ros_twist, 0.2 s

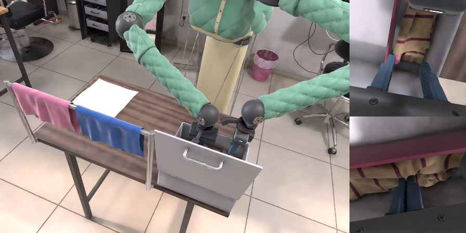R 641 314 805, -13 -4 -99, 35 -94 -1, 2. L 619 444 873, 3 -10 -99, -96 -28 0, 40. Camera 1330 587 1653, -62 -38 -69, -60 80 10

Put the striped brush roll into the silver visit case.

right_twist: {linear: {x: -0.019, y: -0.011, z: -0.003}, angular: {x: 0.00, y: 0.00, z: 0.00}}
right_gripper: {position: 0.004}
left_twist: {linear: {x: 0.000, y: 0.000, z: 0.000}, angular: {x: 0.00, y: 0.00, z: 0.00}}
left_gripper: {position: 0.040}
